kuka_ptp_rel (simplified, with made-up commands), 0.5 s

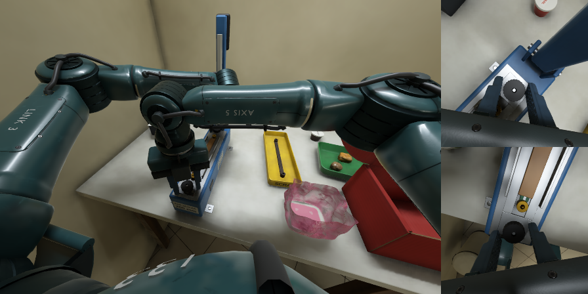R joints 103 -12 -89 90 -77 88 -108, 298 153 96, 0 0 -100, 50 -87 0, 41. L joints 105 27 -103 92 76 -86 95, 566 152 97, 40 25 -88, 51 -86 -1, 35. Torso joints 245. Base. Head 14 40. Camera 111 21 403, 74 19 -64, 25 -97 0

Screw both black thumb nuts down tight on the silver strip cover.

R: PTP_REL {A1 -1.64, A2 -0.04, A3 1.14, A4 -0.11, A5 -1.67, A6 2.04, A7 -27.45}
R: GRIP(23.1)
L: PTP_REL {A1 -1.44, A2 -8.49, A3 0.00, A4 -12.84, A5 4.29, A6 -10.82, A7 20.37}
L: GRIP(22.6)
